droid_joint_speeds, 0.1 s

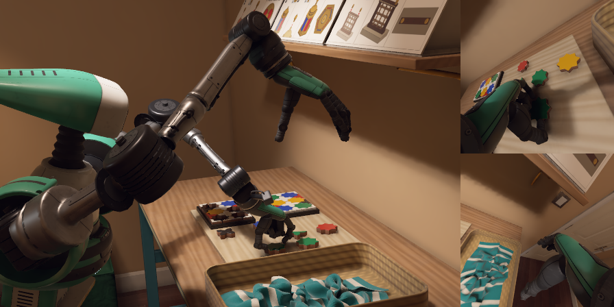R joints 134 24 -76 74 -100 99 -132, 585 -76 388, 0 0 -100, 100 0 0, 96, tips 15 -12 123, 21 106 124, 4 106 125, -13 107 122, -28 104 102. L joints -38 117 41 127 57 -77 108, 499 293 22, 0 0 -100, -76 -65 0, 32, tips 16 -15 108, 16 -79 109, 6 -44 74, -10 -40 66, -22 -39 59. Torso joints 153. Base. Camera 534 -1268 636, -8 97 -23, 100 7 -6

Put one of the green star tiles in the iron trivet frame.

[0.00, 0.00, 0.00, 0.00, 0.00, 0.00, 0.01, 0.00, 0.000, 0.000, 0.000, 0.000, 0.000, 0.000, 0.000, 0.000, 0.000, 0.000, 0.000, 0.000, 0.000, 0.000, 0.000, -0.01, -0.01, -0.01, 0.00, -0.02, 0.01, 0.01, 0.74, 0.005, -0.015, 0.000, 0.005, 0.010, 0.000, 0.000, 0.000, 0.000, 0.000, 0.000, 0.000, 0.000, 0.000, 0.000, 0.000, 0.000, 0.000, 0.00]
